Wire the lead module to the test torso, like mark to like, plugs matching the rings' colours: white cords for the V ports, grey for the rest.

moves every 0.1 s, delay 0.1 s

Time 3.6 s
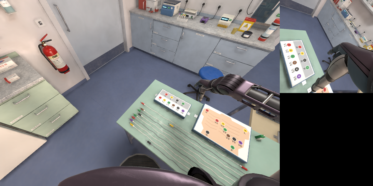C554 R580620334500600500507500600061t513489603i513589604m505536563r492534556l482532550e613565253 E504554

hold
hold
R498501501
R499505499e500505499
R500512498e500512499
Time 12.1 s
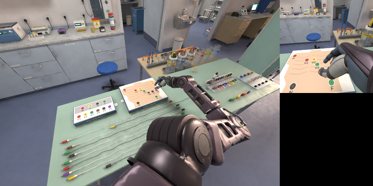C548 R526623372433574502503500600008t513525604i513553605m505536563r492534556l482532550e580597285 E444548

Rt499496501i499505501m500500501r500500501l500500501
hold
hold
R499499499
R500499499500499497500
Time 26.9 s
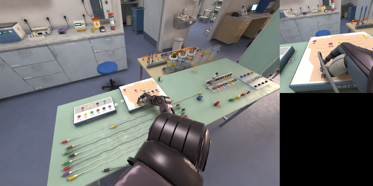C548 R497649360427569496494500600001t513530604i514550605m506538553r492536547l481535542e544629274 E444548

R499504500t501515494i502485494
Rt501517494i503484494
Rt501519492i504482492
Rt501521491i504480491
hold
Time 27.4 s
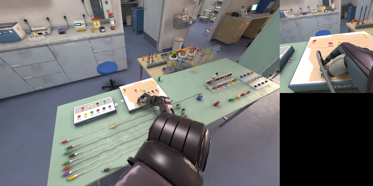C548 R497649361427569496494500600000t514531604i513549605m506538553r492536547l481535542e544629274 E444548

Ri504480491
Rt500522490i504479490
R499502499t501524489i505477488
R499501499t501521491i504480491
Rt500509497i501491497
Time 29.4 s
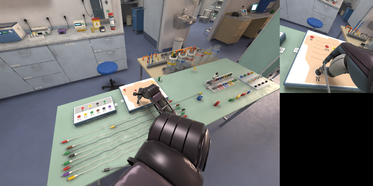C548 R496640360472596498494500600001t513529605i513549606m506537562r492534556l482533550e550624288 E444548

R498500499501500488500i501494499e529461537
R499501499500500495500t500506500i501492498e515476519
R499503498t500507499e507490507
R499507498t501510496i502489496r500500499e505495502
R499510499t502520491i504478490m500500497r500500498l500500498e504496501
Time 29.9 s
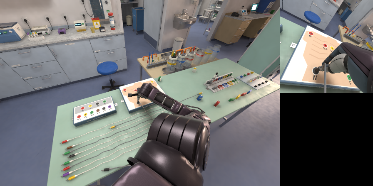C548 R496640360487599500495500600000t513533606i514545606m506537562r492534556l482533550e561609302 E444548

R499513500t503529485i506470483r500500497e503496500
R499515500l501500498e503497500
R499515499i506470483m500500497r500500498l501500498e503498500
R500514498i506471484r500500498e502500499
Rt502523490i505476488m500500497r500500498l500500498
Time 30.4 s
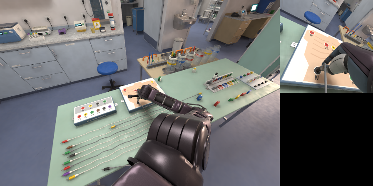C548 R496642361486599501495498600000t513533605i514544606m506537558r492534552l483533547e563606305 E444548

Rt501517493i503482492m500500497r500500498l500500498
Rt500511496i502488495m500500498r500501498
Rt500510497i502488496m500500501r499501499l500501500
Rr499501501
Rt501510497m500500502
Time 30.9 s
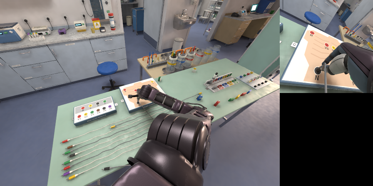C548 R496643361486599501494499600000t513535604i514546606m506537557r491534550l482534546e563606305 E444548

R501512499m500500502l500500501
Rr500500501
R501512499
hold
hold
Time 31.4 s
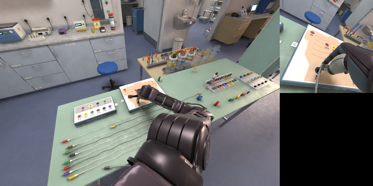C548 R496643361486599501494499600000t513535604i514545606m506537558r491534552l482534547e563606305 E444548

hold
hold
hold
hold
hold
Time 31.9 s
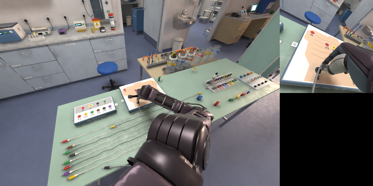C548 R496643361486599501494499600000t513535604i514545606m506537558r491534552l482534547e563606305 E444548

hold
hold
Rt500511497i502486495
Rt500512496i502485494
Rt500513495i502483493m500500499r500500499
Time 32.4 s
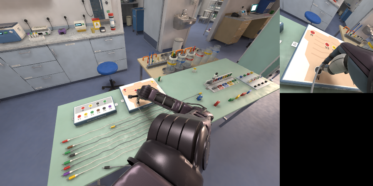C548 R496643361486599500494499600000t513535605i514545606m506537558r491534552l482534547e563606305 E444548

Rt501514495i503482493l500500499
Rt501515494i503481492m500500498
Rt500516494i501480491
Rt501517493i503479490r500501499
Rt502518493i504478490m500500499l501500499
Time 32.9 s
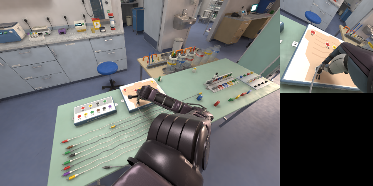C548 R496643361486599500494499600000t513536604i515545606m506537557r491534551l482534546e563606305 E444548

Rt501519492i503477489r500501499
Rt502520491i504475488m500500499r500500499
Ri505474487m500500499r500500499l500501499
Rt502522490i505473487r500500499
Rt502523489i505473486m500500499r500501499l500501499
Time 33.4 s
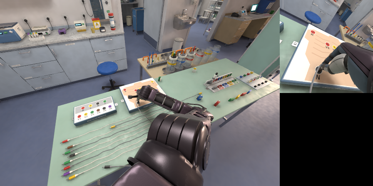C548 R496643361486599500494499600000t513536604i514545606m506537555r492535549l482534545e563606305 E444548

Rt503524488i506472485m500500499r500501499
R502505500t503525487i506471484m500501498r500501499l500500499
R502500500t503526487i506470483r500500499e504494503
R502499500t503521490i505475487m499500500e504493504
Rt501507496i502490495m500499504r500500501l500500502
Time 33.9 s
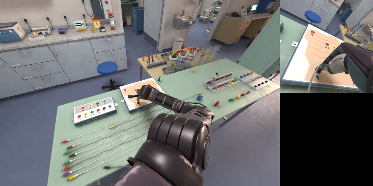C548 R496643360486599500494500600000t513536604i514544606m506538553r492536548l482535544e564605305 E444548

Rt500493500i499505499m500499507r500499504l500499504
Rt500489500i499509499m500501506l501497504
Rt500487501i498510499m500500505l501499504
Ri498509500m500500502r500500502l501499503
Rt499497500i499503500
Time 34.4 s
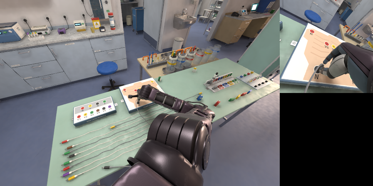C548 R496643360486599499495500600007t513526604i513553605m505537561r492535552l482533548e564604305 E444548

Ri500500501m500499501r500500502
R501494499t500501500e504492504
R504486500t500501500e510482508
R505477500501499498500i500499500r500500501e512472514
R505470499503498496500e512462519
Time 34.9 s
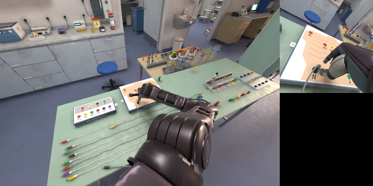C548 R498639360487599499495500600008t512524604i513554606m506536562r492535554l482532550e566600306 E444548

R518471500505497492500r500499501e517463509
R536480501507496489500e522478488
R548489501508496487500e525493471
R553496500507495486500e524500463
R554500498507494486500e521506456
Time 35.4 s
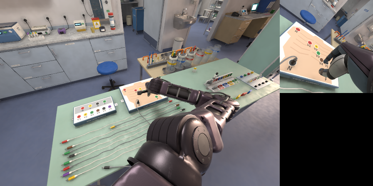C548 R515628361504599510487490599008t512525604i513554606m506536562r492534555l482532550e576587305 E444548

R553502494506495485500e516514450
R551503489505495485500e509518448
R551505485505495485500e505518444
R550507482504495485500e501516444
R548508479503495484500e497514446
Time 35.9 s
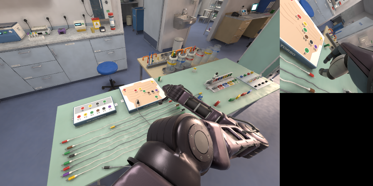C548 R545629356528593522474486595008t512525604i513554606m506536562r492534555l482532550e584594278 E444548

R545514477502495484500e490516448
R541521475501496484500e486515450
R534529473501497483500e485511456
R526535472500497483500e485509462
R519535475499498485500
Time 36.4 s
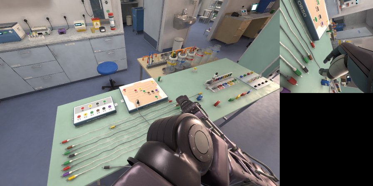C548 R568640343553581527463493593008t512525604i513554606m506536562r492534555l482532550e579601250 E444548

R512530480499499486500
R506520487500499490500
hold
hold
hold
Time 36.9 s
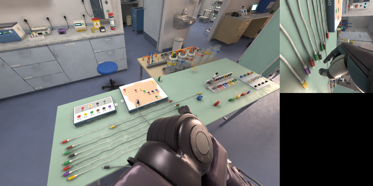C548 R574651336565571528460500592008t512525604i513554606m506536562r492534555l482532550e572605240 E444548

R499500500
R500503501
R502514503
R503522504
R502521503
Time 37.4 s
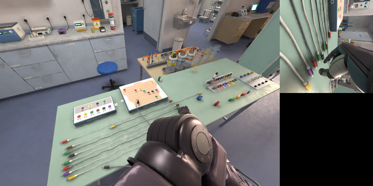C548 R575655337565571528460500592008t512525604i513554606m506536562r492534555l482532550e571606240 E444548

R499514501
R498507499
hold
hold
Rt501504500i501495500
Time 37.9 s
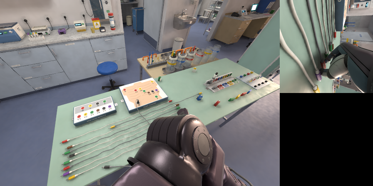C548 R575660338565571528460500592007t512525604i513553605m506536562r492534555l482532550e568610241 E444548

hold
Ri501495500
Rt500504500i501493499
Rt500500501
Rt500502499i501495498
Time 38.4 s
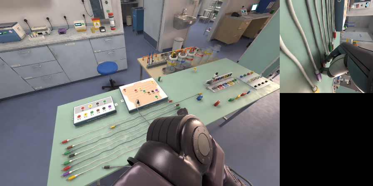C548 R575660338565571528460499592003t512528605i513550606m506536562r492534555l482532550e568610241 E444548

Rt501507498i502491497m500500498r500500499l500501499
Rt502511496i502489496m500500497r500500497l500500498
R500499499l501500498
R500494499t501510497i502488496m500500497l501500498
R499487499t501508497i502489496m500500497r500500498l501500498
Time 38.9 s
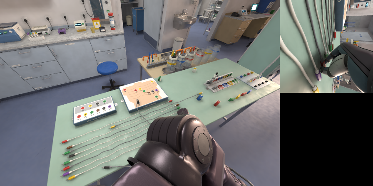C548 R575659338565571528460500592001t513529604i513549606m506536560r492534553l483533548e568610241 E444548

R498479500t500505499i501493498r500500498l500500498
R499477500t500504499i501495499m500500497r500500498l500500498
R499486500m500501498r500501498l500501499
Rm500501499
Rr500501500l500501500
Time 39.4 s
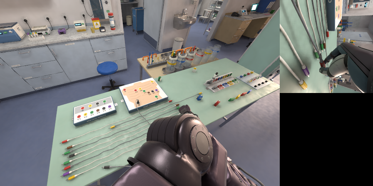C548 R575651338565571528460500592002t513528604i514549606m506537556r492534550l482533545e572605241 E444548

hold
R497497502500500501500t501508498i501492497m500500501
R492488510501499506500t501510497i501490496m500500499r499501499l500500499
R487479520502498512500t501511497m500500498r499501498
R483473527502498516500i501490497l500501498
R479469531502498517500m500500498r500501498e513493529
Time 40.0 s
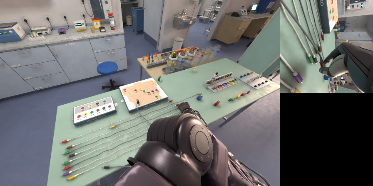C548 R572647342558576530459495591002t513528604i513548605m506537555r491535549l482534545e576603245 E444548

R476469533503499518500e501507529
R473472533503500519500e495513531
R469477533502500518500e495512535
R465482533501501518500
R462487531501502518500
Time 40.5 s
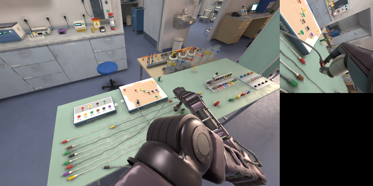C548 R558632360529590534463478590002t513529604i513548606m506537553r492536547l482535543e577605262 E444548

R460490530500502519500
R458494528499502519500e485509536
R458497527498503518500e483509534
R457498526498504517500t501512496i502487495l500500499e477511533
R456499524497504517500t502511496i502489496m500500499
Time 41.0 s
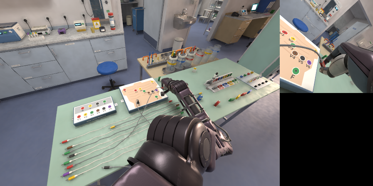C548 R536628376498595532477469592002t513529604i513548606m506537553r492536547l482535543e569611282 E444548

R454500523495503518500
R454500521494503518500t502514495i502487495
R453500518494503517500t502516494i503485494
R453500516493502517500t502518493i503483492
R452500513492501517500t502520492i503481491
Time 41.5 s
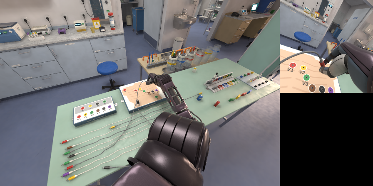C548 R511629388469592524493473596001t513529604i513548606m506537553r492536547l482535542e554617297 E444548

R451500510492501516500t503522491i502478490
R450501506492500516500t506522491i500479490
R450502504491499516500
R451505503490499516500t509522491
R457511502491498515500
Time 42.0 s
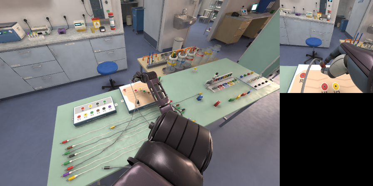C548 R484629393442581510500488599000t509529604i513547606m506537552r492536547l482535542e536619307 E444548

R469520501492498513500
R482525501494498509500
R492523500497499505500t506522491i504480491
R498517499t505520492i504482492
R500508498t503513496i502489496r500500499
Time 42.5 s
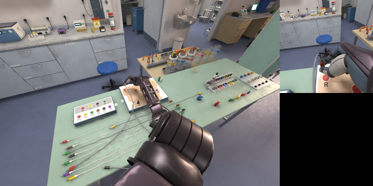C548 R469639393427568498498501600001t514529604i513547606m506537552r492536547l482535542e526620309 E444548

Rt500511497i501491497
hold
Rt499511496
R500500499i502490496
hold
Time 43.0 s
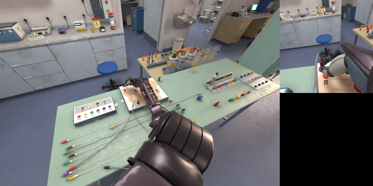C548 R469641393427568498498500600001t515529605i513548606m506537552r492536547l482535542e526621308 E444548

hold
hold
hold
hold
R501507500504500499500
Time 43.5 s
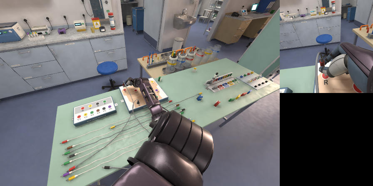C548 R469641393427568498498500600001t515529604i514548606m506537552r492536547l482535542e526621308 E444548

R502513500507500498500
R502513499505500498500
R500509499
R499507499
R499505499
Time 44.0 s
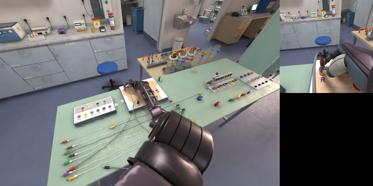C548 R470646394428570503498494600001t515529604i514548606m506537552r492536547l482535542e526622306 E444548

R500503499
R500502499
hold
Rt498510497
hold
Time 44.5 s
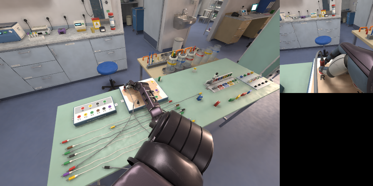C548 R470648394428570503498494600001t515529604i514548606m506537552r492536547l482535542e525622306 E444548

hold
R499502499
R499503499
Rt499512496i502489496
Rt499514495i502486495
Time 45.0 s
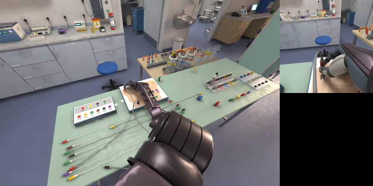C548 R470649394428570503498494600002t514529604i514548606m506537552r492536547l482535542e525622306 E444548

Rt499516494i502484494
Rt500518493i503482493
Rt500520492i504480491
R499502500t500522491i504478490
R499504499
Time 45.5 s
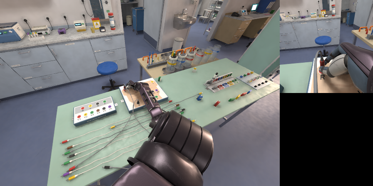C548 R470649394428570503498494600000t515530604i513548606m506537552r492536547l482535542e525622306 E444548

R498506498
R498507498
R498508499
hold
hold
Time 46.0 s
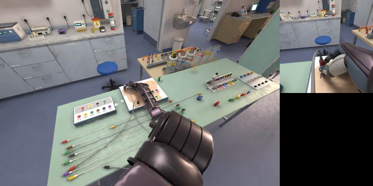C548 R470650394428569503498493600000t515530604i514548606m506537552r492536547l482535542e525622306 E444548

hold
R498505499t499524488i504475487
R499506499t499525488
R499508499
R499509499i505474486
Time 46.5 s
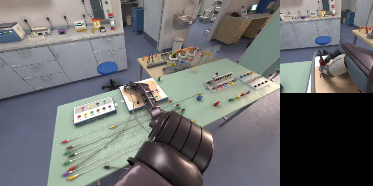C548 R470650394428569503498493600000t515530604i514547606m506537552r492536547l482535542e525622307 E444548

R498509499
hold
hold
hold
R498504499
